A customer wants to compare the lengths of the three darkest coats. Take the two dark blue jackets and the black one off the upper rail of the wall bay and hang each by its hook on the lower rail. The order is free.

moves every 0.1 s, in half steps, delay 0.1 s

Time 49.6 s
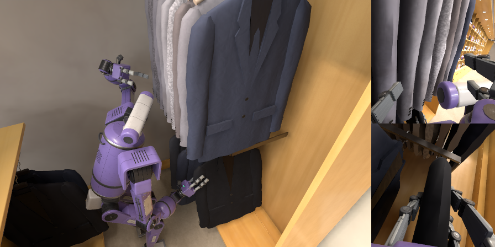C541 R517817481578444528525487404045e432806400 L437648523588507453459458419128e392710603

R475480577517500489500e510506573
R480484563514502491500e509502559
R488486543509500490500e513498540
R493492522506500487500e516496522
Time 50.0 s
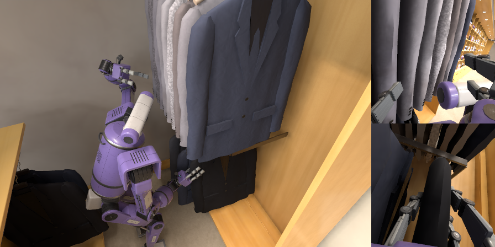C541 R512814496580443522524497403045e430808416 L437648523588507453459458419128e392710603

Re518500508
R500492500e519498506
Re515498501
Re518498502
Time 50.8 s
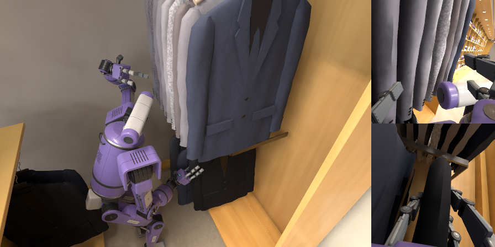C541 R511814498579442521525498403045e430809419 L437648523588507453459458419128e392710603

R476478494505490492500e495492463
R466476489507494489500e492492467
R465480485507498485500e495492476
R467484485e501494485
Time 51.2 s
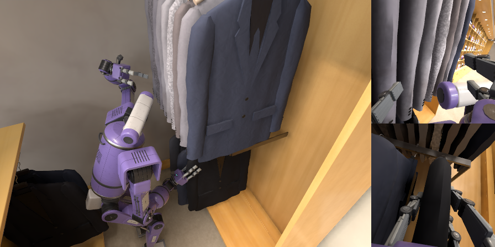C541 R505811496580447528532499405045e425808411 L437648523588507453459458419128e392710603

R471496489e506496493
R476512494e508496497
R481522494e519500506
R487528494506500483500e526502512
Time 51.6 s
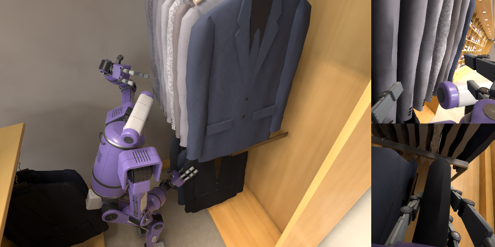C541 R500813494581448528532499405045e421807408 L437648523588507453459458419128e392710603

R487528494506502483500e526500514
R492518496503502486500e521498510
R495510498e512496504
R495506498505502490500e511496500
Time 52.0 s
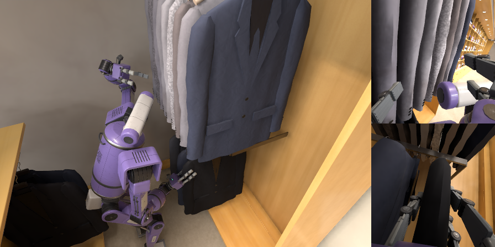C541 R499819494580447528532499405045e422807410 L437648523588507453459458419128e392710603

Re509498497
Re509498495
Re509496495
Re507496495
Re507496495
R494508496501500504531e507496495
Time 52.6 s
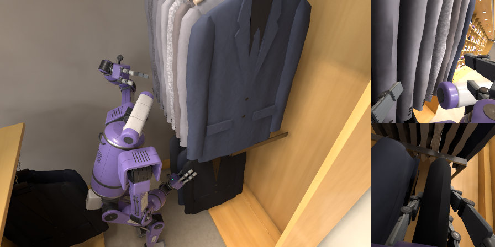C541 R499819494580447527532499405045e422807411 L437648523588507453459458419128e392710603

Re507496495
R496508495501502497500
hold
R502502499501500497500
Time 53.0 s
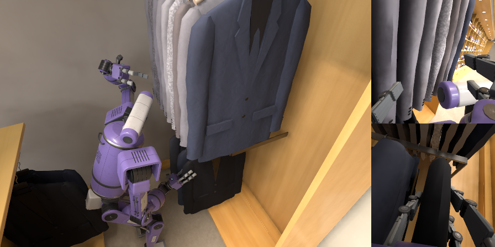C541 R498820493582449527531500405057e422807410 L437648523588507453459458419128e392711603

hold
R497496499
R490484497
R481466494500498500500
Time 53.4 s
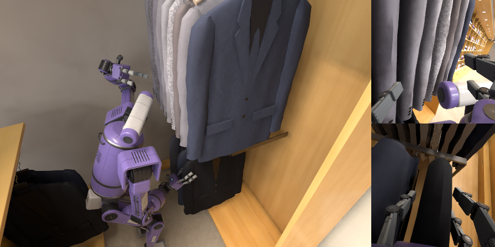C541 R498820493581448527531500405077e423807410 L437648523588507453459458419128e392710603

R471446489501496502500
R461432487499496503500
R456422484499496503500
R465422481499496503500
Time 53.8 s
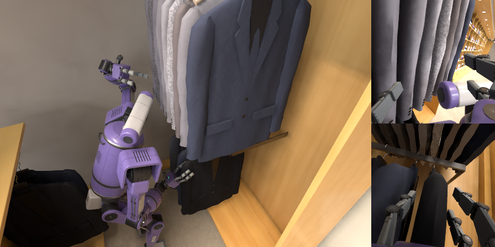C541 R492809491581449529533500406077e416804402 L437648523588507453459458419128e392710603

R486434473500496504500
R512450462498496507500
R539466449495496510500
R563476439492494514503
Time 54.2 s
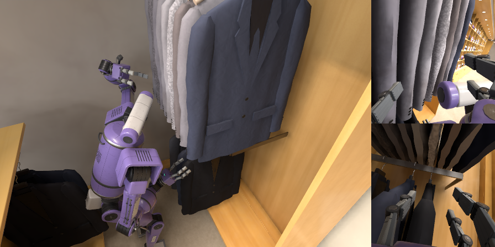C541 R488794485583454532536500407077e408799390 L437648523588507453459458419128e392711603

R581480430492494518500
R591480422492494520505
R591478418490494521500e501470444
R589476416490494521505e494470453
